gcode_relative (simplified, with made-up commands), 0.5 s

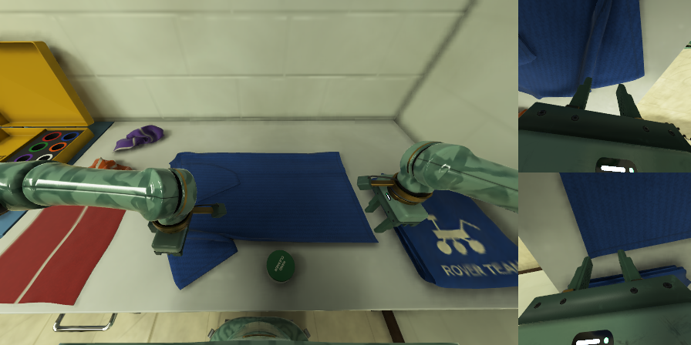R 385 -311 872, -1 0 -100, 100 1 -1, 47. L 328 191 873, -1 22 -97, -100 -2 0, 45. Base. Head 0 49. Camera 173 0 1301, 66 0 -75, 0 -100 0

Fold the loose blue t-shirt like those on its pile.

T1 G91 G1 X-4.7 Y0.0 Z-45.7 A0.0 B0.2 C0.0 S44.1
T2 G91 G1 X-32.5 Y-16.3 Z-44.4
